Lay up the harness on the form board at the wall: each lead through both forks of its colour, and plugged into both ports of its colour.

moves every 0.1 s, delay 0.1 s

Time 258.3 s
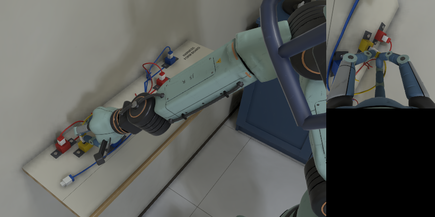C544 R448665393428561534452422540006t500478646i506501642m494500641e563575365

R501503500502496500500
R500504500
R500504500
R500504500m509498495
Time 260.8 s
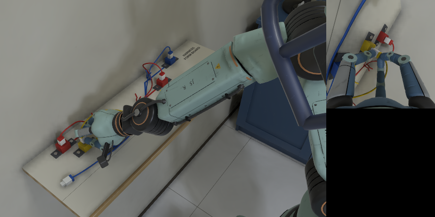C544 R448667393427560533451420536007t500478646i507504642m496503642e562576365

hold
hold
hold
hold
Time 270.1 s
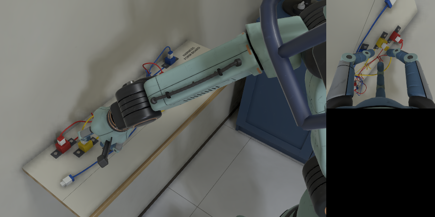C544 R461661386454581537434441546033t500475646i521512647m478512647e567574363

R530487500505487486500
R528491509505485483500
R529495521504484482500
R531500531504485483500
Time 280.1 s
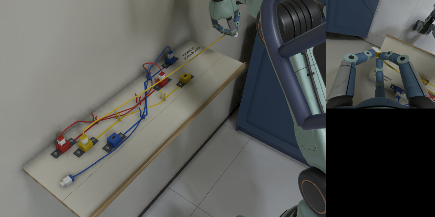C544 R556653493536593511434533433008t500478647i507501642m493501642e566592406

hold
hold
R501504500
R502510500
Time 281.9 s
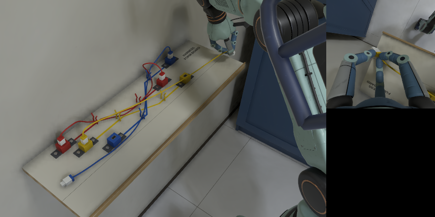C544 R556671492536593511434534433008t500478647i507501642m493501642e564593407

R501503494
R500504493
R497504493
R493503494
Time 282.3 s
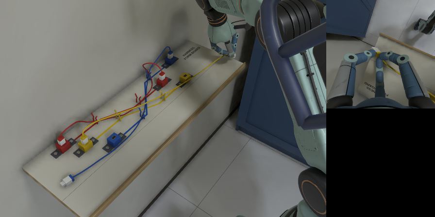C544 R557673490536593511434534433008t500478647i507501642m493501642e565592405

R491502494
R491501495
R493500495
R495500496
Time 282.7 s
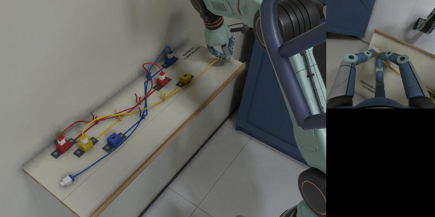C544 R553673487536593511434534433008t500478647i507501642m493501642e564591404

R498500497
hold
hold
hold
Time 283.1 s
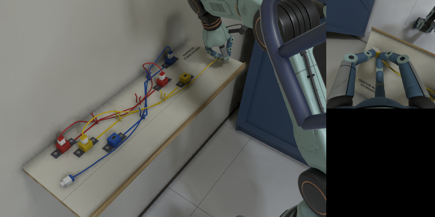C544 R552673486536593511434534433008t500478647i507501642m493501642e563591403

hold
R499497500
R498492499500501501500
R492486497500503504500
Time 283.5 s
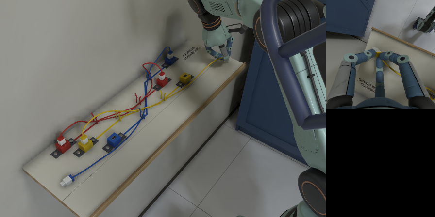C544 R552672486536593511434533433008t500478647i507501642m493501642e563591403

R485481496500505508500
R475477492499508514500
R468476489498511518500
R464476489497514521500
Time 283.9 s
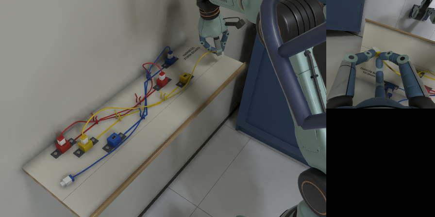C544 R543664483522597507423522440008t500478647i507501642m493501642e564589401

R461476489496516524500
R464477490494517526500
R466478491491518528500
R470484493489518527500
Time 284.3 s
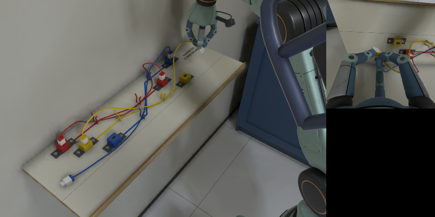C544 R526654478487599499409488460008t500478647i507501642m493501642e567587399

R473490492488517526500
R480500490488512521500
R488508488490505516500
R496515488493495509500
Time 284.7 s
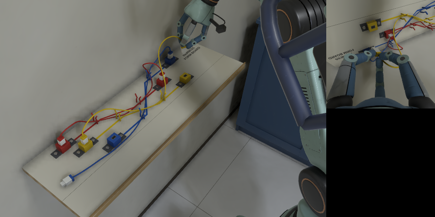C544 R515651474454588488413452485008t500478647i507501642m493501642e570585399

R503517488496486504500
R506516489498477501500
R508513491499472500500
R507510493499473500500
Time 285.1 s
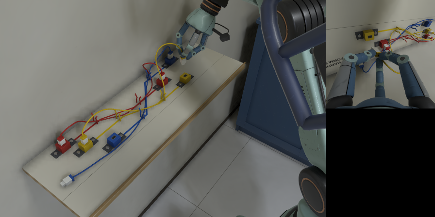C544 R516657468454584472422446466008t500478647i507501642m493501642e570588403

R506509494498476501500
R504506495498483501500
R503504497499489501500
hold
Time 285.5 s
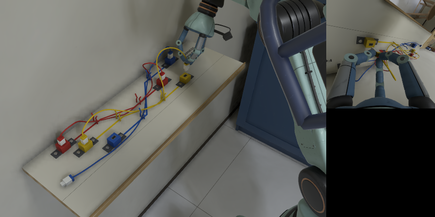C544 R519660466464583457437445445008t500478647i507501642m493501642e567595410

hold
R500500500500500500500
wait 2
R500502500499498500500
R499504501498496500500
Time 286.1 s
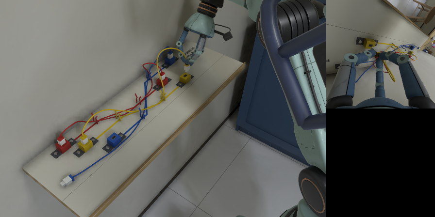C544 R519661465465583456439444444008t500478647i507501642m493501642e567596411

R497506501497494500500
R497508501497492500500
R498507501497493500500
R498505501498495500500
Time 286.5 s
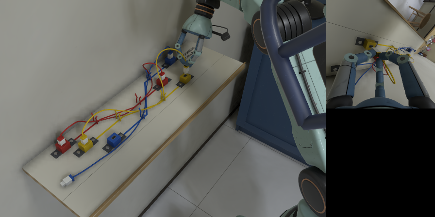C544 R518663465469581450444442440008t500478647i507501642m493501642e565600415

R499503500499497500500
hold
R500500500
hold
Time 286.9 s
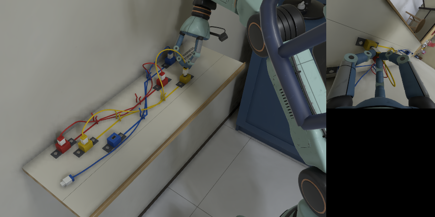C544 R518664465472580447447441439008t500478647i507501642m493501642e564603417

hold
R500500499501501500500
R501501499502502500500
R501503499
R500505500
